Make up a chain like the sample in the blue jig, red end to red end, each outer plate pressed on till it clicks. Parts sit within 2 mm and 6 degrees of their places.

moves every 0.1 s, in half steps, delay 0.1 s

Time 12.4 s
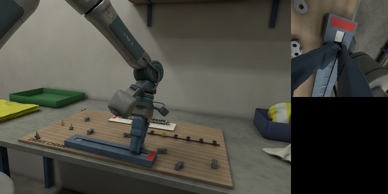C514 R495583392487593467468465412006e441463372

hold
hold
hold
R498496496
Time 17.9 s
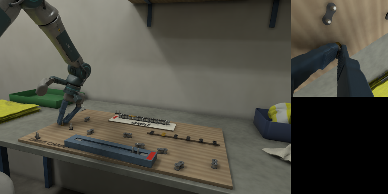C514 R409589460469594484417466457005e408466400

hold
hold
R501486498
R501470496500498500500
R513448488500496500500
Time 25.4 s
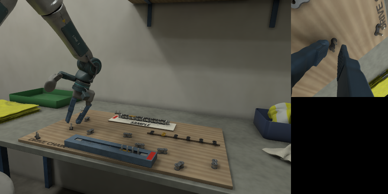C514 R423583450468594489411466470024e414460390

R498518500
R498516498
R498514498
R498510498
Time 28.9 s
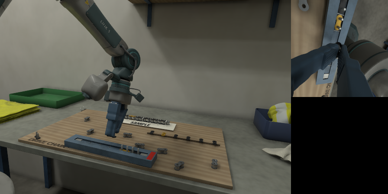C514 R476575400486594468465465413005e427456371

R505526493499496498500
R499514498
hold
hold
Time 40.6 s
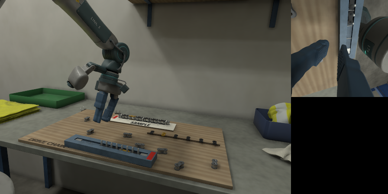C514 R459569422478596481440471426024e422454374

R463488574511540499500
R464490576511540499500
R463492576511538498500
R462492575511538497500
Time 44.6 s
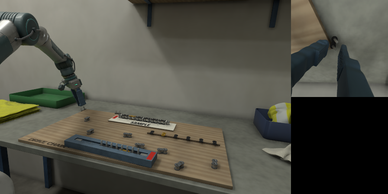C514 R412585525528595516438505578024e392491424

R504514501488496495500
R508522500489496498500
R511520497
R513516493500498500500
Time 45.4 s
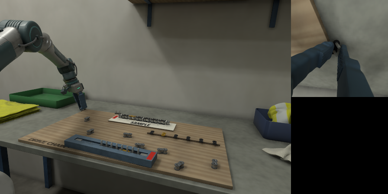C514 R415591525530595511436511576014e393496427

hold
hold
R500498497500500500486
hold
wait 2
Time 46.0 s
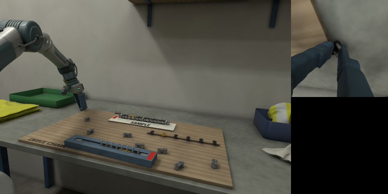C514 R415592525530595511436511576010e393496427

hold
hold
hold
hold
R501484499
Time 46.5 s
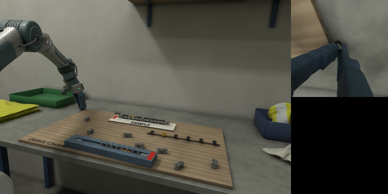C514 R415591525530595511436511576005e393496427

R501468496500502500500
R507444482500504503500
R513432462501508504500
R527430434503516508500
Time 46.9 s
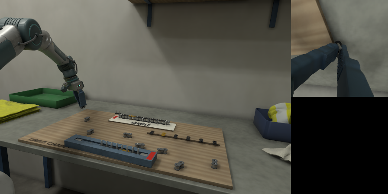C514 R415586524529595511437511576004e393493426

R535440411503522511500
R544452398504526514500
R543462392505526514500
R544470389505528513500
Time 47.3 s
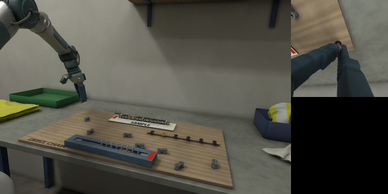C514 R422574508524596510447504584004e397476413

R544474389506528513500
R544480390505528512500
R544484391506528511500
R543488390507528511500
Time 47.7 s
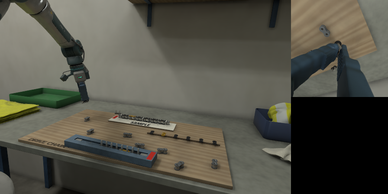C514 R431569486517598512464495593004e402461395

R543490387509528513500
R543492389510528512500
R544494389509526509500
R542498389509526509500
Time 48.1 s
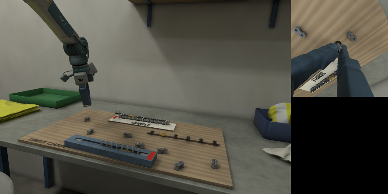C514 R439567464511598516484486598004e405452378

R542500389510528508500
R542502389510528508500
R543506390511528507500
R543512391511528505500
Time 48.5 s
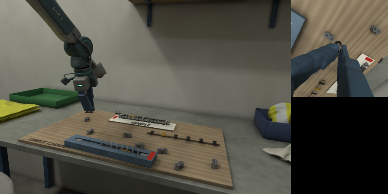C514 R448568442509597522504478597004e405447362

R541514392511526504500
R539520397511526503500
R536526404511524503500
R531536424508518503500
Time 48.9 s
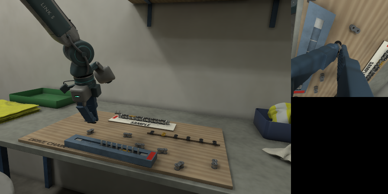C514 R457571421510595529523470593004e403444351

R521538445505512502500
R510536471502508499500
R503528487499504498500
R499514498
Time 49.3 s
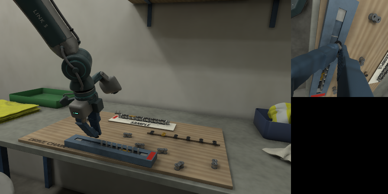C514 R462578409511594533533466588004e406444350

hold
hold
hold
hold
hold
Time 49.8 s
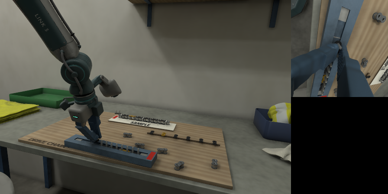C514 R462580409512594532533466588004e407445351

R496498500
hold
hold
hold
R499504498502500499500
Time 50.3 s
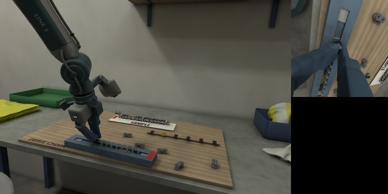C514 R462580409512594532533466588004e407445351

R500510496501500497500
R500512496
R499508498
R499506498
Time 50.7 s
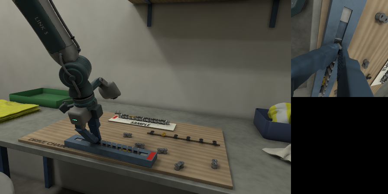C514 R462582408513594532532466588004e408445352

R497504499500500500510
R497502499500500500507
hold
hold
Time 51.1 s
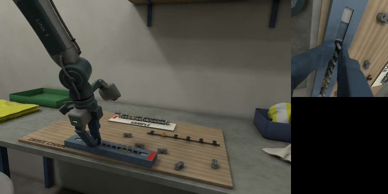C514 R462584409513594532532466588013e409446353

R499496498
R500494500
hold
R498496501
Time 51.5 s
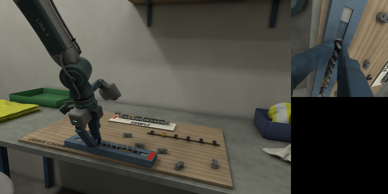C514 R462583409513594532532466588013e409446353

hold
hold
hold
R500484500
R500468504500500500511
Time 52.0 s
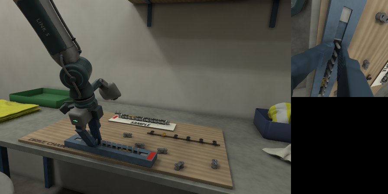C514 R462583409513594532532466588013e409446353

R499452523500498500500
R499446546500496500500
R502450578500492500500
R504460599500490500500
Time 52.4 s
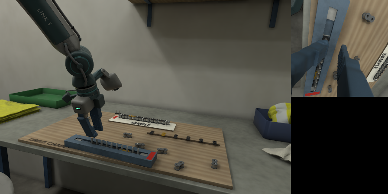C514 R462574416512594532531466589024e405445351

R502472613502490499500
R503478616502490499500
R503482615503490501500
R504486616503490501500
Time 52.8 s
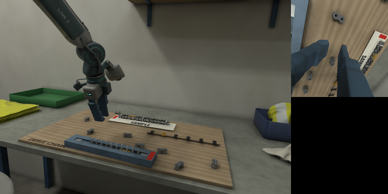C514 R463569438510594532524466591024e409447359

R502492616503488501500
R501494618502488499500
R502498616502490499500
R504500617503490501500
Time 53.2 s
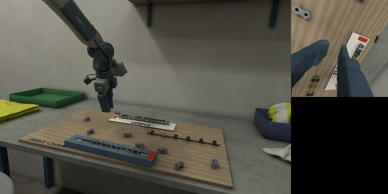C514 R464568462507594533518467593024e415452373

R504504616503490501500
R504508616504488501500
R502512616504488499500
R503518613502490499500
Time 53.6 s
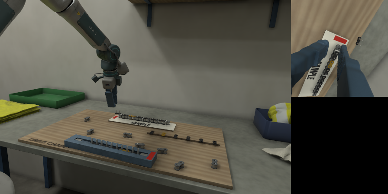C514 R466570485504594533511467594024e420461389

R503524608502492500500
R501532598502492500500
R501538575504492499500
R500542553
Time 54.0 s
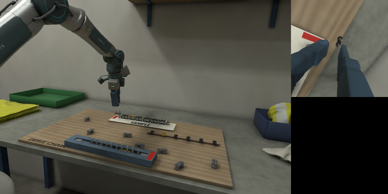C514 R466575507502594533505467594024e424475405

R501534526
R499524508
R500512498502498500500
hold
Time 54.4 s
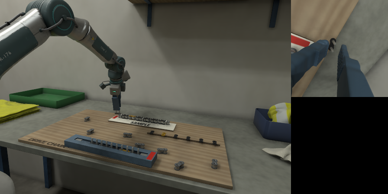C514 R467583512502594534503466594024e426483411

R498498498
hold
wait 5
R500504498500504500490
R502512498
